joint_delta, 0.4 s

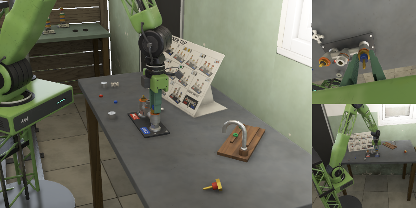R joints -6 29 126 0 25 -43, 669 66 77, 0 0 -100, 76 -65 0, 28. Torso joints 563. Base. Camera 1212 -977 616, -42 81 -40, 89 46 0

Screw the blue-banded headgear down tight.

R501500501502500880490 B500500500
